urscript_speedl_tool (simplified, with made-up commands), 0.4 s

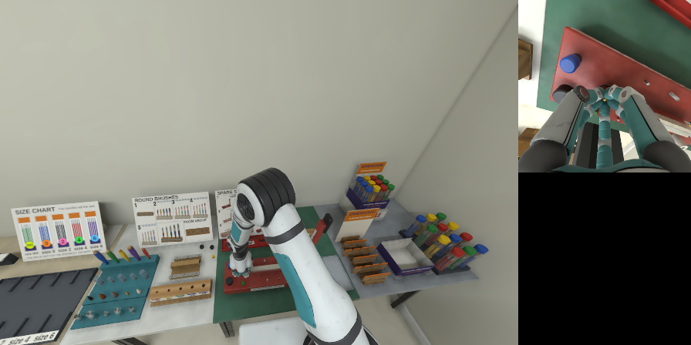R -80 878 390, 1 100 0, 93 -1 -38, 8, tips 0 -12 147, 10 -4 147, 7 10 147, -7 10 147, -10 -3 147. Base. Camera 958, 0 59 80, 100 0 0

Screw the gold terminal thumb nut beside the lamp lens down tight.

speedl(in_tool([0.000, -0.001, -0.003, 0.02, -0.01, 0.28]), a=5)
rq_move(255)
set_thumb([0.000, 0.000, 0.000])
set_index([0.000, 0.000, 0.000])
set_middle([-0.001, -0.004, 0.000])
set_ring([0.001, -0.003, 0.000])
set_little([-0.006, -0.003, 0.004])
set_base([0.000, 0.000, 0.000])
